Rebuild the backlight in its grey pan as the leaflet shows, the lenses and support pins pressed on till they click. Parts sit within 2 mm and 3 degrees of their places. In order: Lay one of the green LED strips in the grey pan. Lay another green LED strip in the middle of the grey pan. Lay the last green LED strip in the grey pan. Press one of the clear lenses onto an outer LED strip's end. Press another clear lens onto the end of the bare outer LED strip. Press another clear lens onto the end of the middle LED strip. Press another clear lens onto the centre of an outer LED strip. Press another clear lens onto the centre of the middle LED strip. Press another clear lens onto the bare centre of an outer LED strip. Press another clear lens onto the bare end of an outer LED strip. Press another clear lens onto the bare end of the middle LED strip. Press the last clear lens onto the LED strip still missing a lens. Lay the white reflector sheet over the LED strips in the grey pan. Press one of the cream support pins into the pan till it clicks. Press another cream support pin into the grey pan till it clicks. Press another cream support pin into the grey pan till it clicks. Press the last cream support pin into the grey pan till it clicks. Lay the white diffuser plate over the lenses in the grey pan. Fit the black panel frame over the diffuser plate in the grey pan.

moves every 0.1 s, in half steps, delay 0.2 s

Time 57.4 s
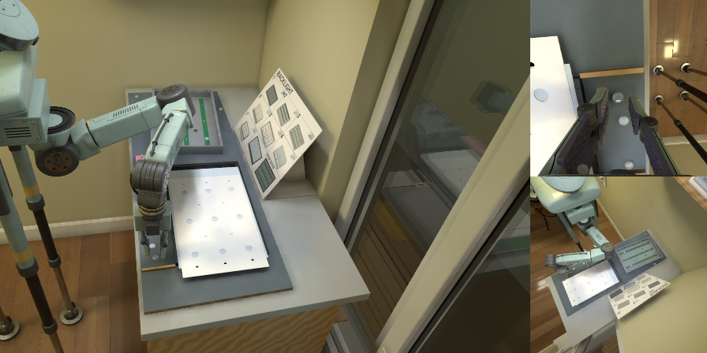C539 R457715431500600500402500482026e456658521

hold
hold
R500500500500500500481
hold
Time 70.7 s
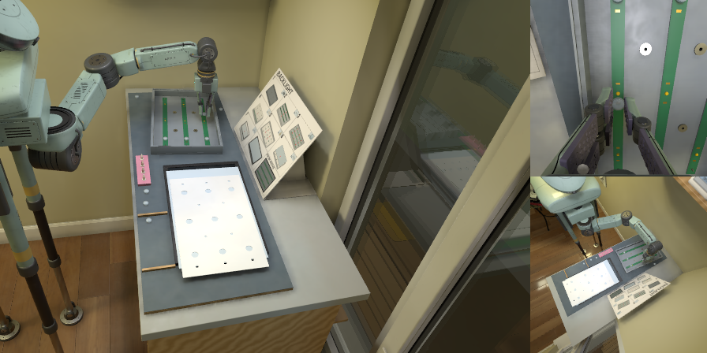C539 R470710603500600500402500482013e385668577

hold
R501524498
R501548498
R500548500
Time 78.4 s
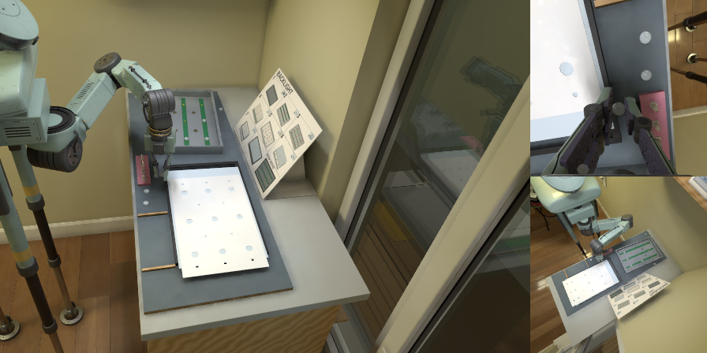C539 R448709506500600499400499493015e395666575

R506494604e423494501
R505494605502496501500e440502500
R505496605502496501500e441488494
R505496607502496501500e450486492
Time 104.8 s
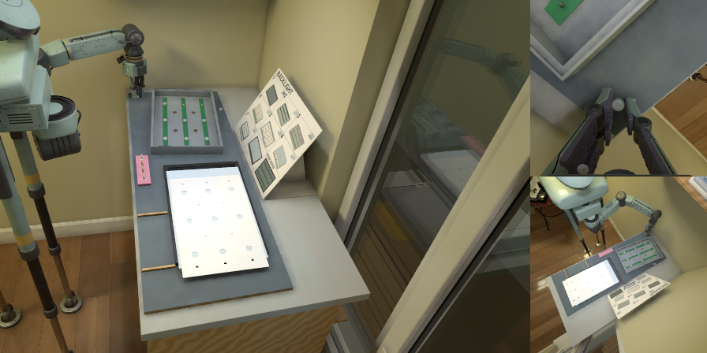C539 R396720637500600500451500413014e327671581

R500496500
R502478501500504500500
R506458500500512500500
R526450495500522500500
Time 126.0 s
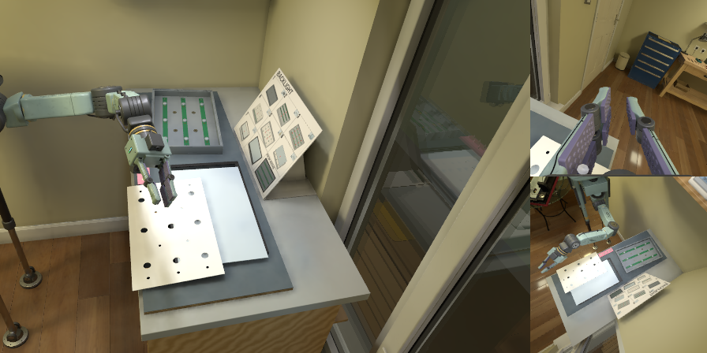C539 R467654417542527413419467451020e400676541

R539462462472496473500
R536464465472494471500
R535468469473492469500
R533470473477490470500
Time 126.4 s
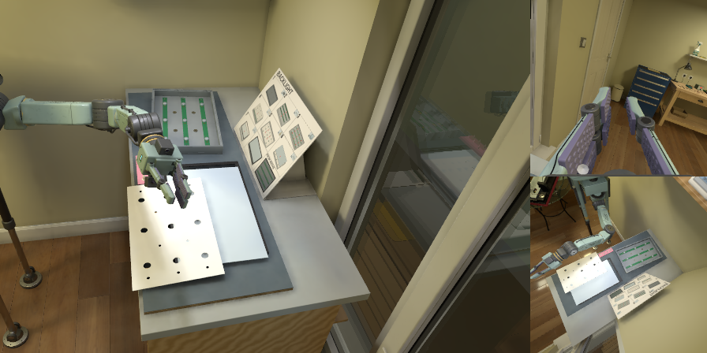C539 R475645409546500411414473456020e402682532

R528476478479488470500
R524478480481486468500
R523484485485482467500
R518490489489480470500
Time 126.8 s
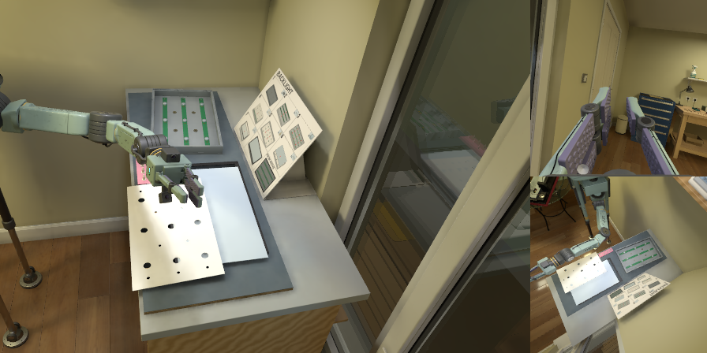C539 R482638403549475416413484454020e402687521

R515500494493476470500
R510504500497474471500
R507510505502472474500
R505514509504470476500
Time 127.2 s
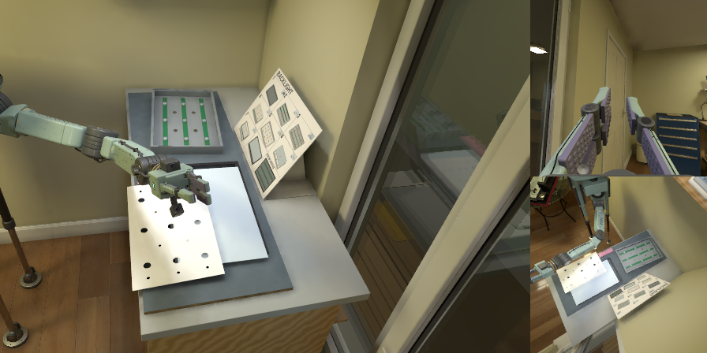C539 R486636401552456426418500443020e400696510

R502520512507468481500
R497522516509468481500
R495526517513468484500
R494524521514468486500
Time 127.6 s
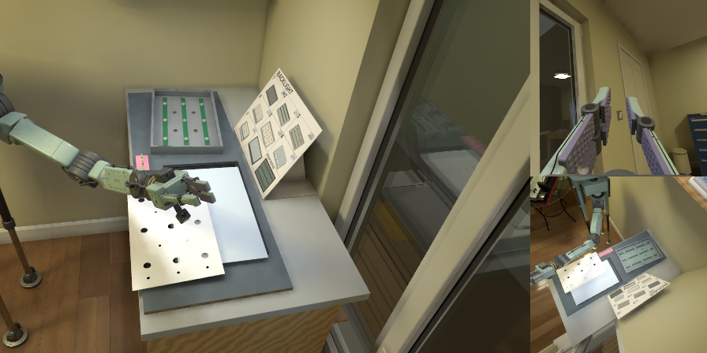C539 R487638402558449436434516427020e393712496

R493528521516466488500
R492528523516466490500
R490530523517468493500
R490530525519468495500
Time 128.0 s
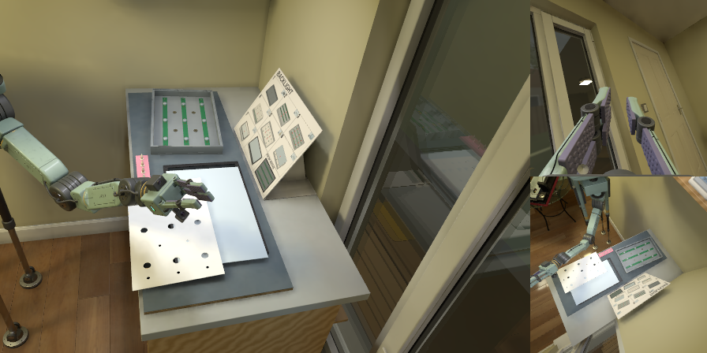C539 R485644407566449445455531416020e382724484

R488532524521468495500e445526454
R486532524521468497500e443522454
R486532526520468499500e439516452
R484532526520466501500e435510451
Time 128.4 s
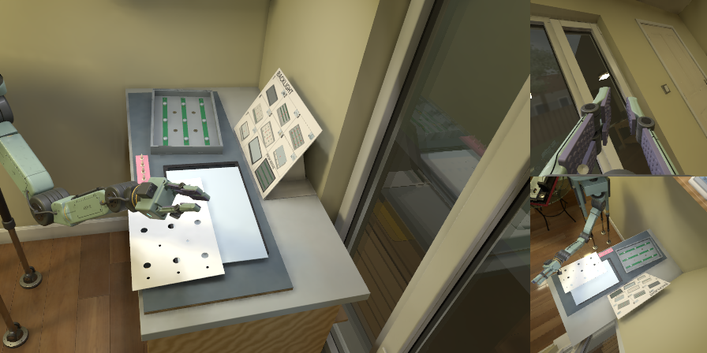C539 R483651412576453455477546414020e371731475

R484532526520468503500e435504451
R484532526520468503500
R483534528521468506500
R481534527521468506500
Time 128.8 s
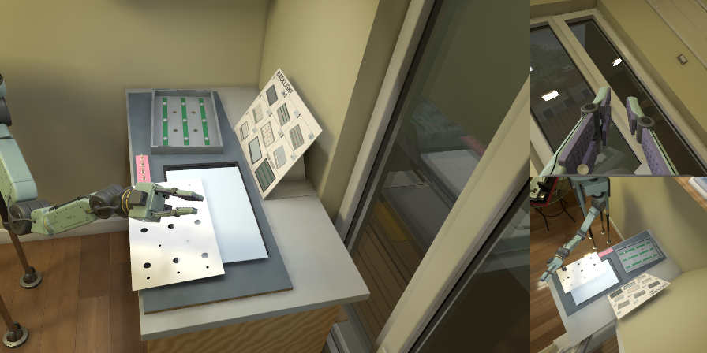C539 R480659418585459467496559419020e358734466

R481534527521468507500
R480536525521470509500
R477534527518470511500
R479534531516468511500
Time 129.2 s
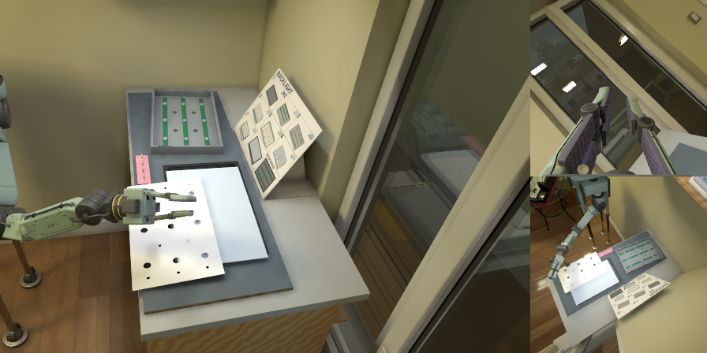C539 R477667424593467481511572432020e344733456

R480528521513474510500e421396438
R483524507511484510500e451434466
R486518510509488508500
R489516516509486508500
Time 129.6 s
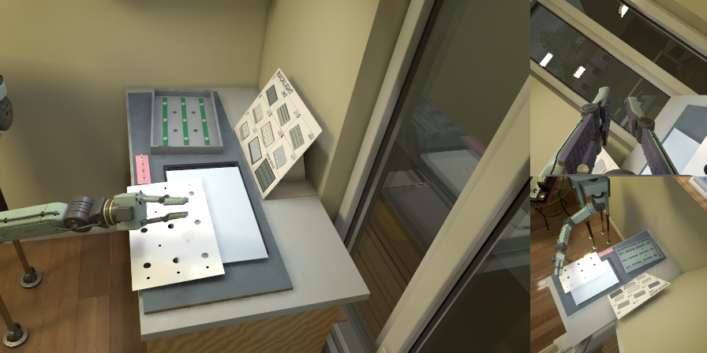C539 R472675429597476497519581445020e328719444

R487522518511482508500
R478530521515476510500
R471542526516470515500
R470544525516470517500
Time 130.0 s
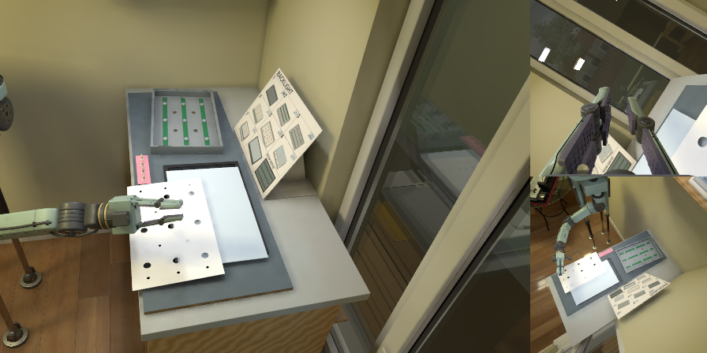C539 R469679432598481505519586453020e326722445

R468544525516470517500
R466544523516470517500e489508502
R462548520515468519500e488504500
R458548520515468519500e490502500
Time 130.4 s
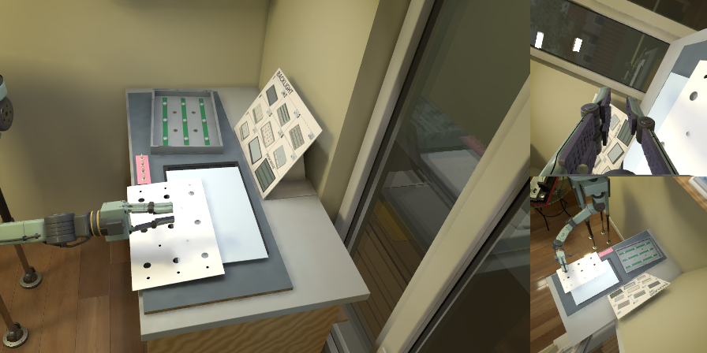C539 R463689437596491525517593468020e324729448

R456550519513468518500
R452550519511468518500
R447554516511468520500
R443554513511468520500
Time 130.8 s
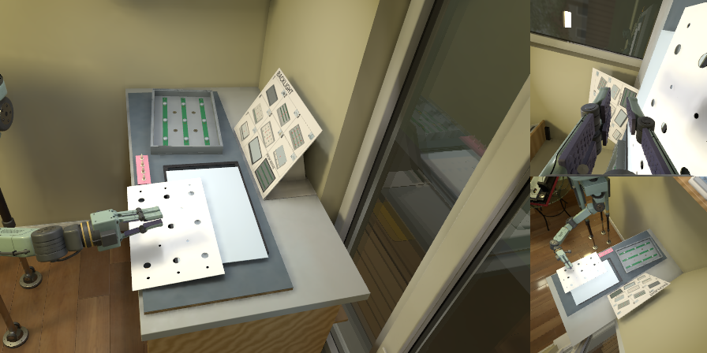C539 R454699442589499546511598482020e322730449

R440554510509466518500e495494495
R434556507510464516500e497492495
R426556504510464514500e498494498
R419556501510464514500e498498500
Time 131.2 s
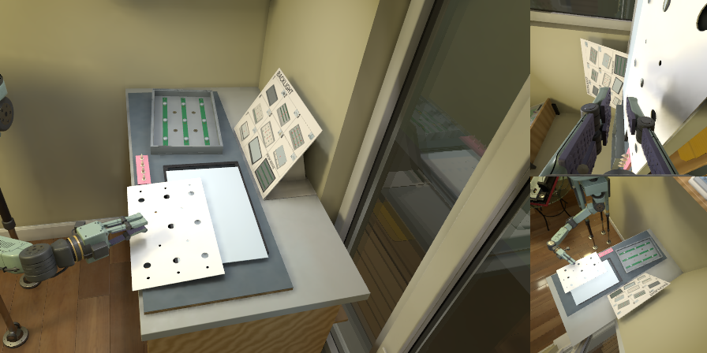C539 R442710445575505565501600492020e320731449

R436542498508472511500e500498498
R468522497
hold
R500502500
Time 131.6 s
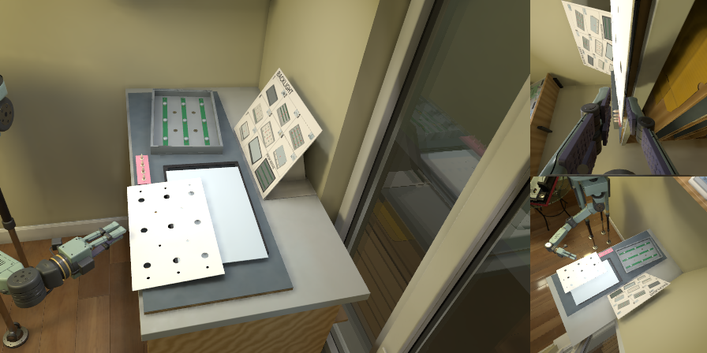C539 R426721445558505582494600499020e319731449

hold
R523502506
R562502516
R569500521500498500480
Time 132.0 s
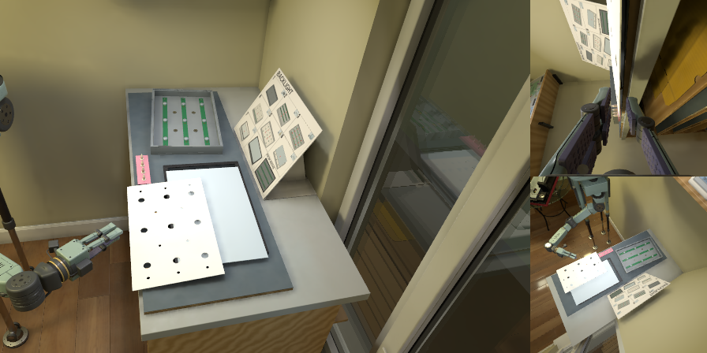C539 R425722445556505583493600498020e319731449

R540500513
hold
hold
hold
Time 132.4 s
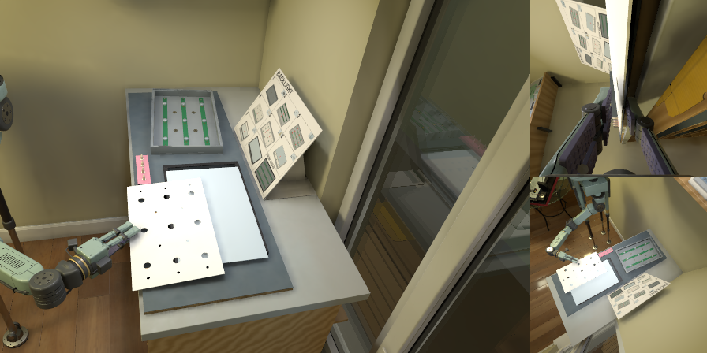C539 R436722449555505583493600498016e329729449

hold
hold
hold
hold
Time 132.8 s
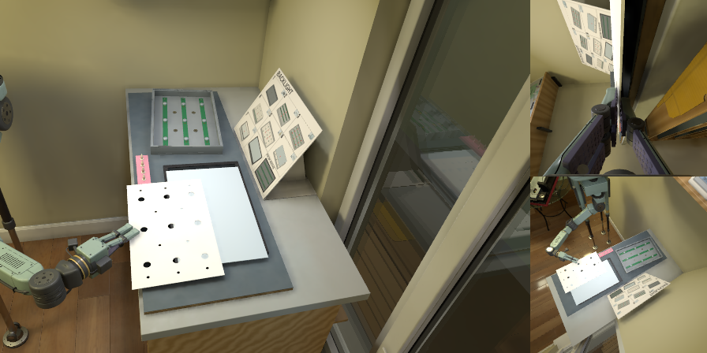C539 R436721448555505583494600498002e328729449

hold
R500492500e493486493
R500474500
R500454502
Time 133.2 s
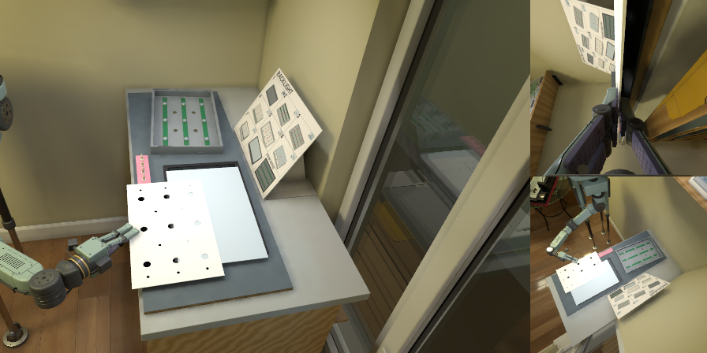C539 R436721449555504583496600498001e329729449

R498442512
R497440544
R494450576500502500500e465514500
R492468596500502502500e459524505
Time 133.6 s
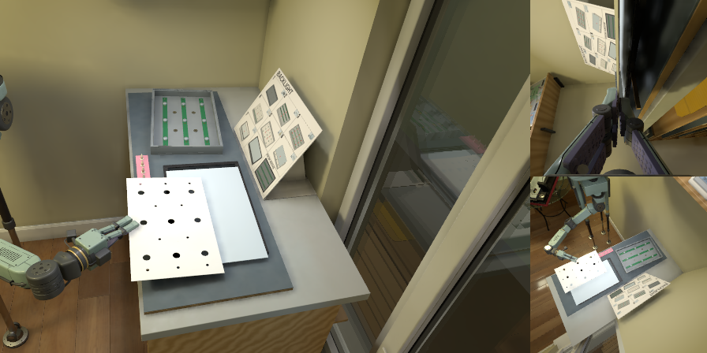C539 R436712450555506583492600498000e327725447

R489484606e462530510
R491494606502500500500e469532513
R491496606500500502500e475528514
R490494610500500502500e480524513
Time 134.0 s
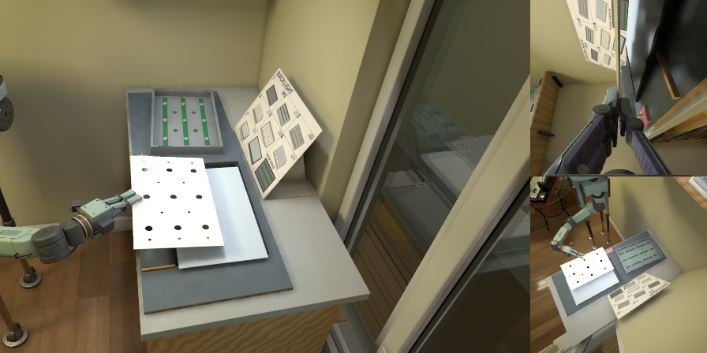C539 R434705469557507582491600497000e319730448

R490494610500502502500e482518509
R490496610e487512506
R490496608500500502500e493506503
R490496608500500502500
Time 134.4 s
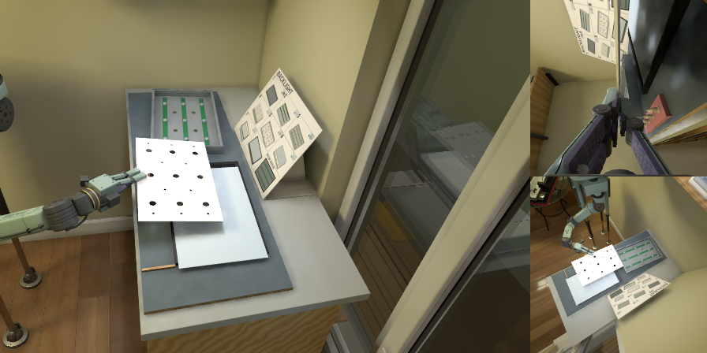C539 R433704492557509581489599497000e315734450

R492494610500502502500e505494497
R492494608502502502500e511484492
R490496608e516472486
R490496608500500502500e525462482
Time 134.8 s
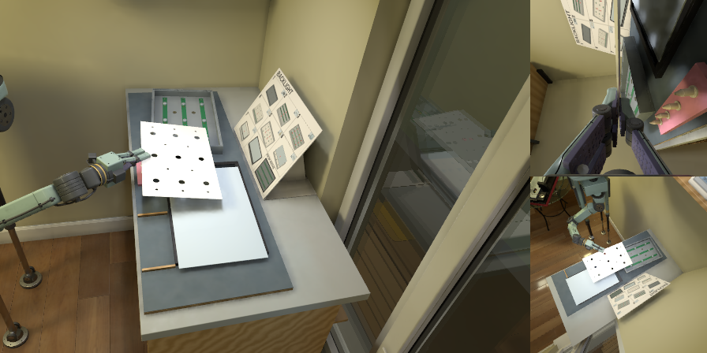C539 R431703515558510581487599497000e314734450

R491494606499502504500
R492496584500502502500
R496498564
R497498554500500500500e533450485
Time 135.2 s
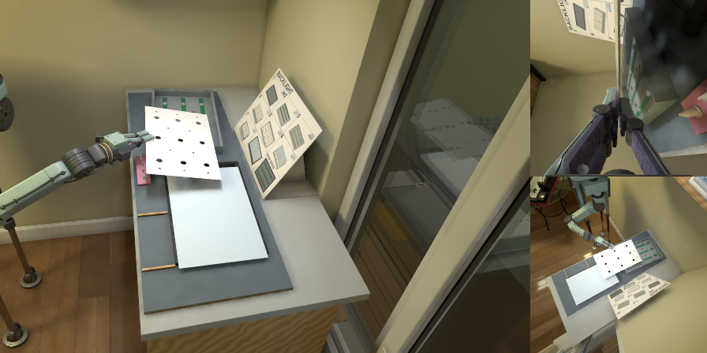C539 R429702539559512580484599497000e319725446

R497496554500500502500e539438486
R495496554e540448492
R493498554e542478505
R495498554500502500500
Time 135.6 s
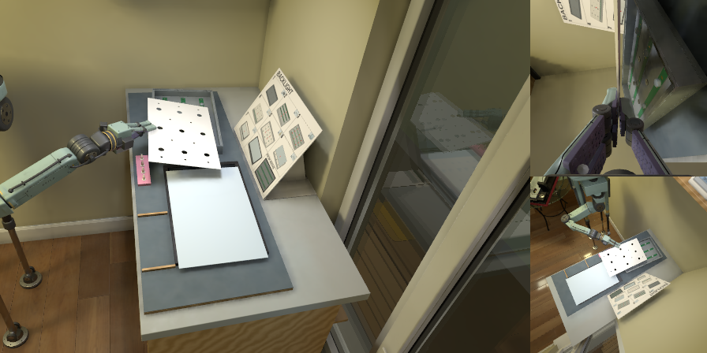C539 R428701551559512580483599497000e327714443

R495496558500502502500
R494496576
R492496596500502502500e590578567
R492496608e600570581
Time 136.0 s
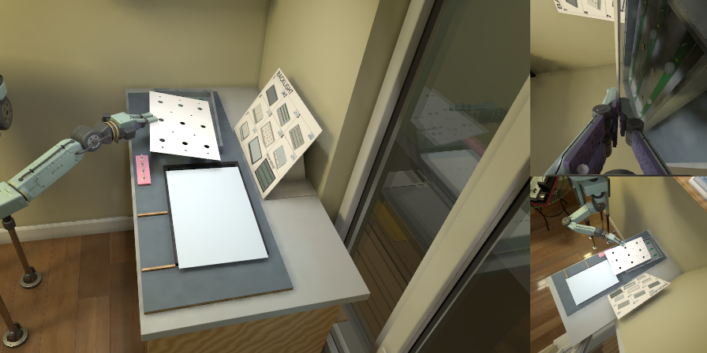C539 R427700563560513579482598497000e337716446

R491496606500502502500e595556586
R492502584500502502500e571542572
R495510558500502502500e544530552
R497508528e518516525
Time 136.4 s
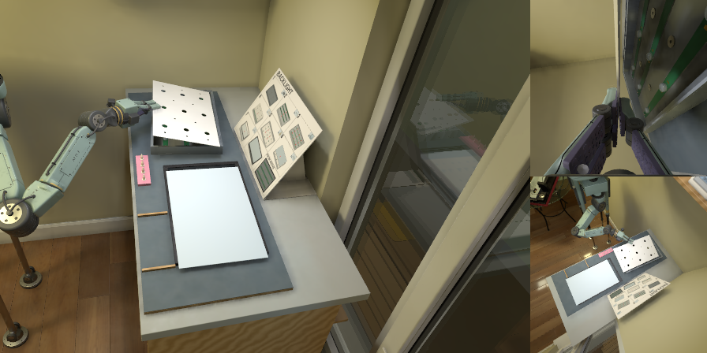C539 R425699585560515578480598497000e357730462

Re505506509
hold
hold
R502512502
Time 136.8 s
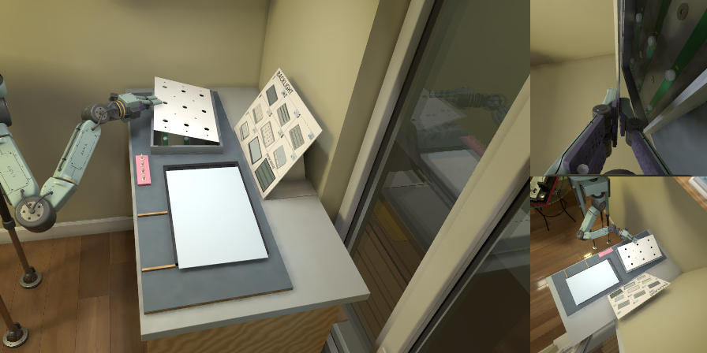C539 R424701593561516578479598497000e363734469

R502522502
R503518496
R504512490
R503524496e485510495
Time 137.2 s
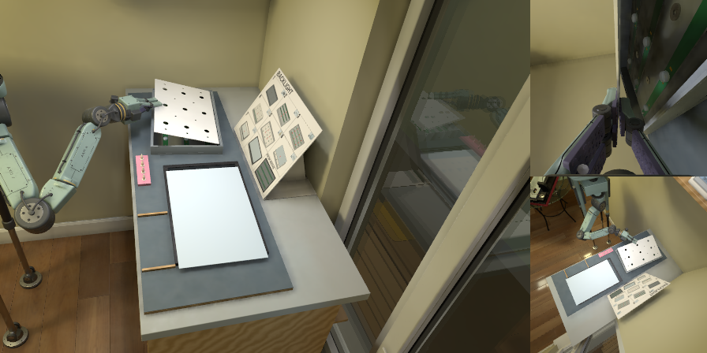C539 R425704593561515578479598497000e362736469

R504534503500500500516e484518501
R504516503e493510503
R502492498500500502500e508492499
R502488498497500516500e527468496
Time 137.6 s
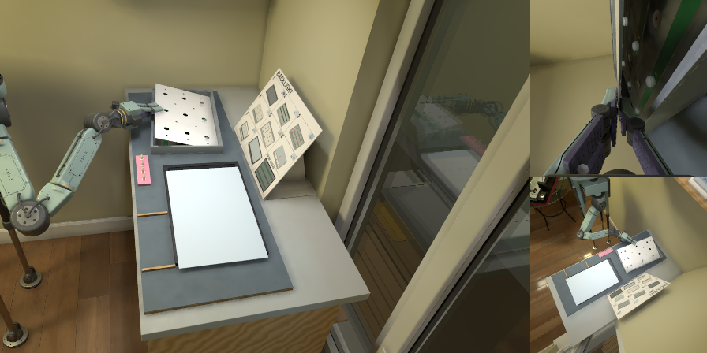C539 R425709592561515578479598497006e358738469

R504498501495500530500e539450494
R504502501492502535500
R502502500492500537500
R496504499494500538500e535446500
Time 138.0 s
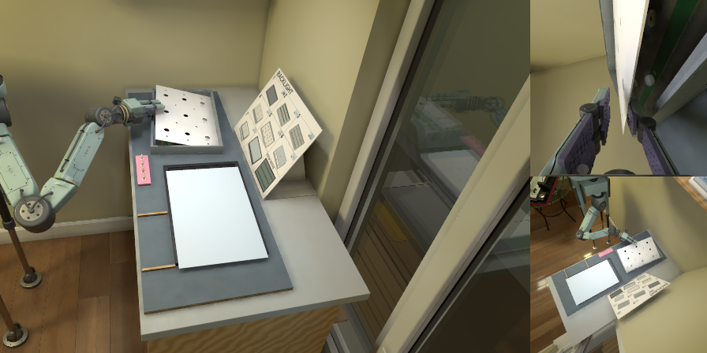C539 R426707592558526577465594495022e363733468

R490504498494500536500
R486502498492500535500
R484500497492500537500
R482498497492500537500e526452504
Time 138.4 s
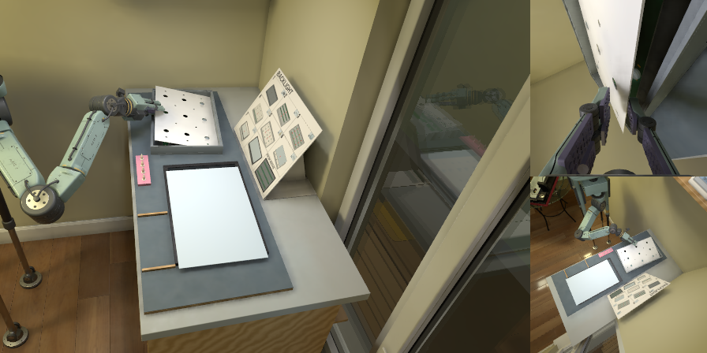C539 R425708592549544575442581490022e370722468

R482494497494500536500e523452506
R490480496494500536500
R496464497490500535500
R495452493481502529500
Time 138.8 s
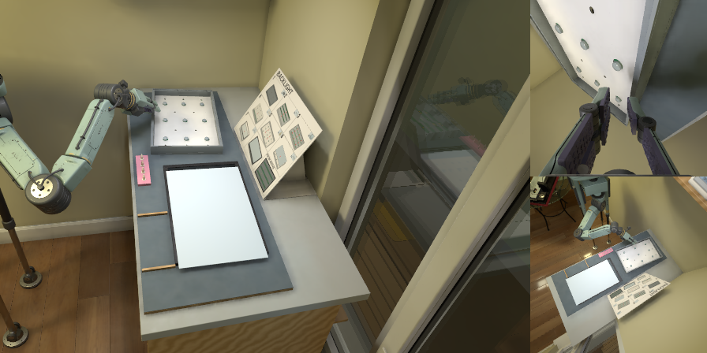C539 R421707591534560573422561487022e376712469

R492450489475502518500
R493466493481502507500
hold
hold
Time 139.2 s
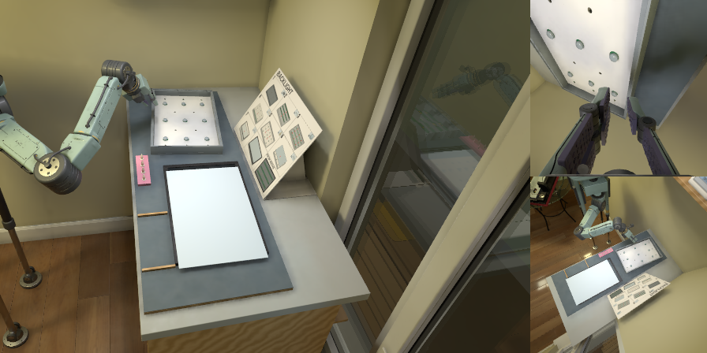C539 R420697589523574563412544481022e383696474

hold
R505506456489500506497e485482479
R510510414476502510500e477470468
R513510395469504513500e473470465
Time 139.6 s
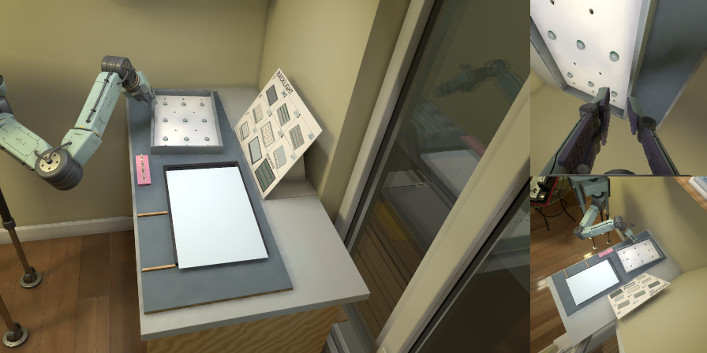C539 R420697589523576561412543480022e384693475

R510514398469504513500e478468474
R510514398469504513500e476466474
R511512398469504513500e477466478
R511514396469504513500e479466482
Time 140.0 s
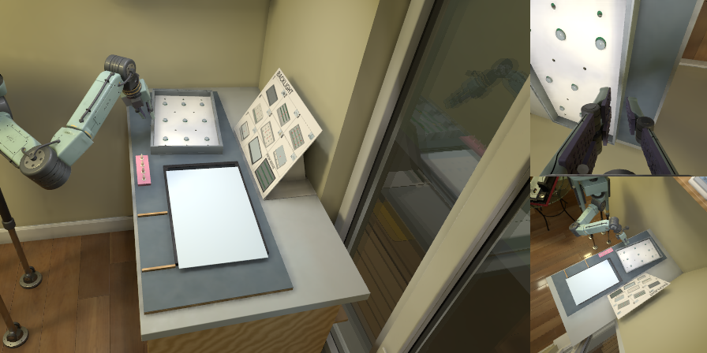C539 R422700567517589543408530475019e379687468

R510514400469504513500e477464482
R510518400469504513500e471446481
R512524405469502513500e464428482
R508534426470502511500e478434496
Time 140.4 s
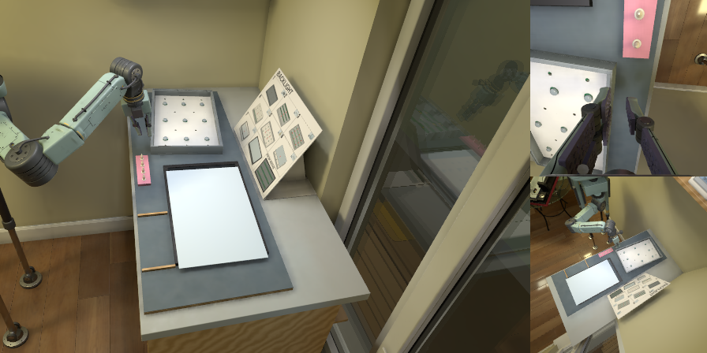C539 R425703545508597522405515472019e374680463

R503540454472504512500e498460510
R501526480481502507500e506480511
R501508494e503488507
Re500494502
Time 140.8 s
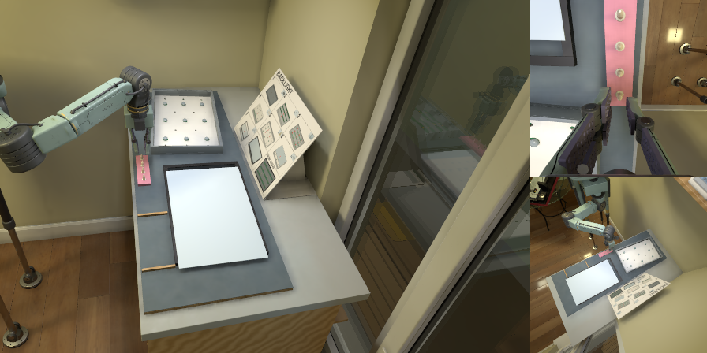C539 R426710531500600502404500473019e369668462

R500500500
R502504500
R500520500
R498536502
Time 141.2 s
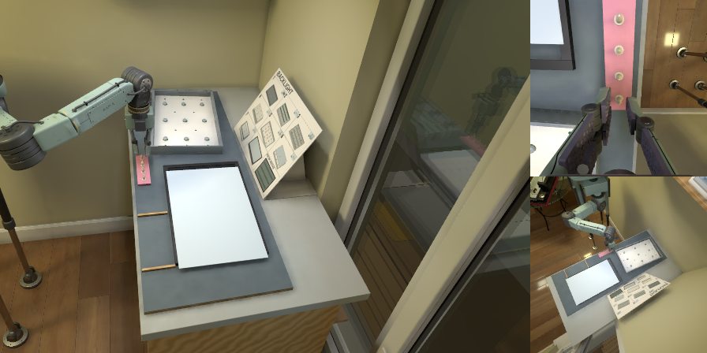C539 R426710531500600500404500473019e370667463

R498536500
R500524500
R500512500
hold
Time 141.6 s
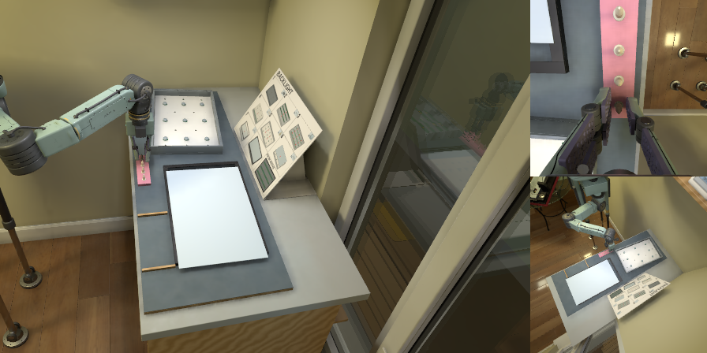C539 R426717531500600500404500473019e370670462

hold
R500500500500502500481
hold
R500500500500500500500
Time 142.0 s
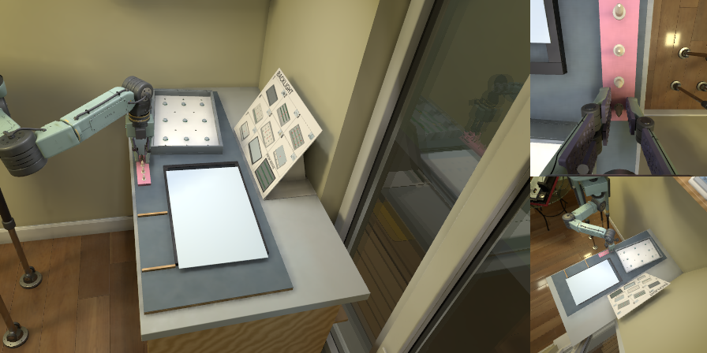C539 R426718531500600500404500473019e370671462

hold
hold
hold
hold
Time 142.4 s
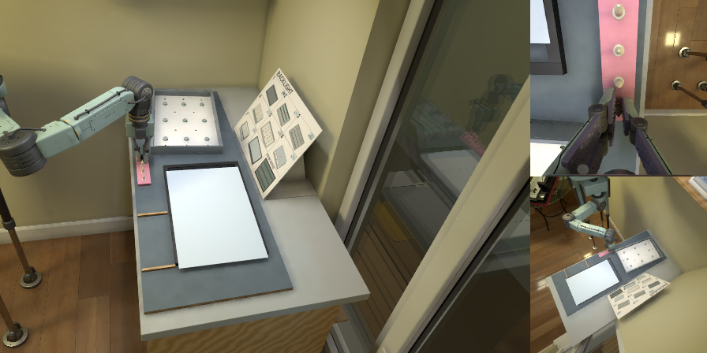C539 R426718531500600500404500473007e370671462

hold
R500496500
R500478502
R503458509500502500500
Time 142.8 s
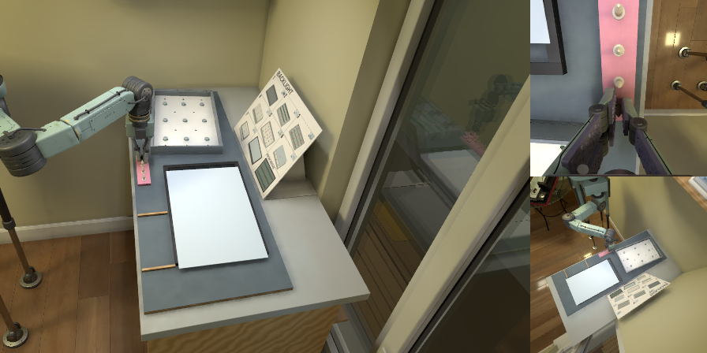C539 R426718531500600500404500473007e370671462

R514446537
R528446567500502500500e545458560
R534462591498504500500
R538480599
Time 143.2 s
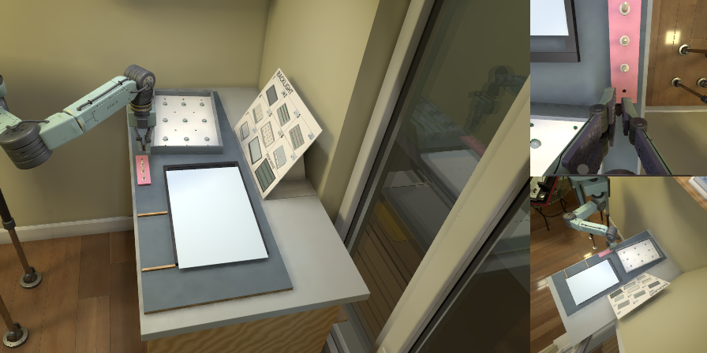C539 R428708537500600501403500474006e372667465

R540494602500502498500
R540500604502502498500
R539502606502502498500e548496593
R539502606500504498500e541494598
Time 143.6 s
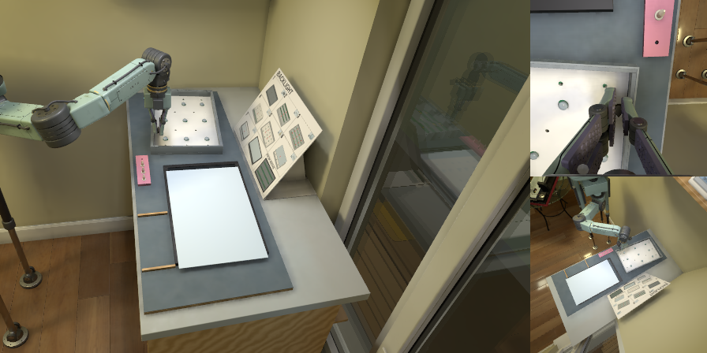C539 R436704558499600500403499476006e385662483

R541500606e538498605
R542500604500502498500e529502606
R542502604502502498500e524506611
R542504604e516506616
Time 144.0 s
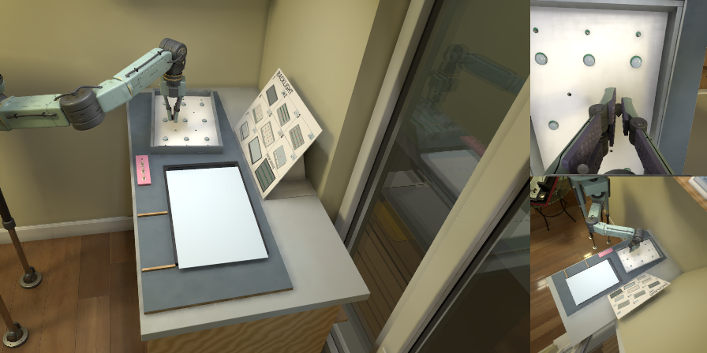C539 R445704580499600499402499478006e395661505

R540504604501502496500e508508623
R540506604501504496500e499510632
R534518589e493516618
R529528570500502498500e487520603
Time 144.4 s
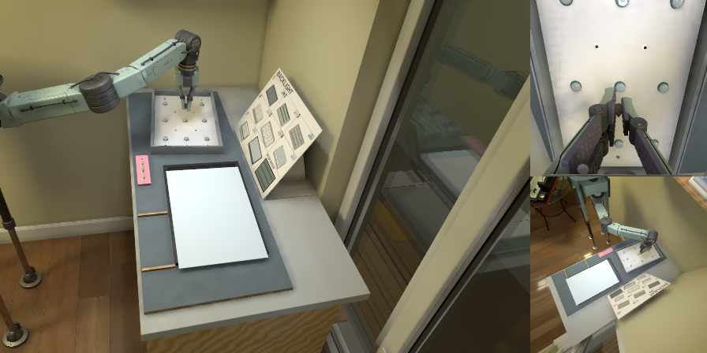C539 R453704603499600500402499480006e398663531

R518522537
hold
R502502498
hold
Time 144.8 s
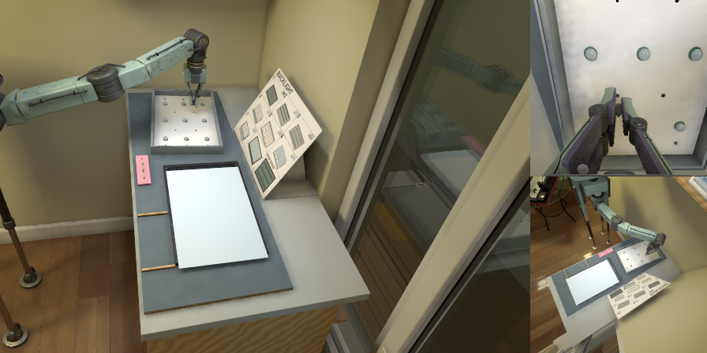C539 R458708615499600500402499481006e396666553

hold
hold
R500524500
R500548502
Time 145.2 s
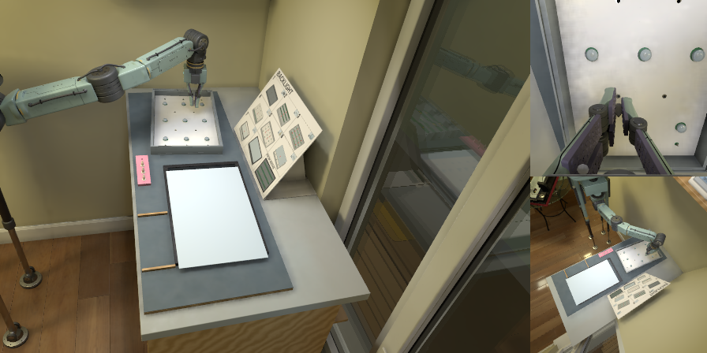C539 R458708615500600500402500481006e396666552

R502550500
R502536500
R500526500
R500526500
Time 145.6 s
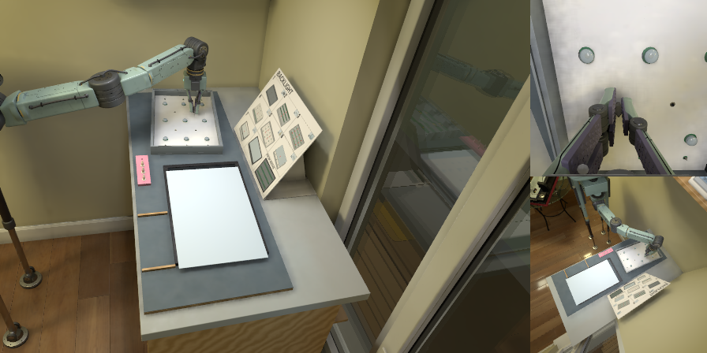C539 R458716615500600500402500481006e397669550

R500514500
R500500500
R500498500
hold
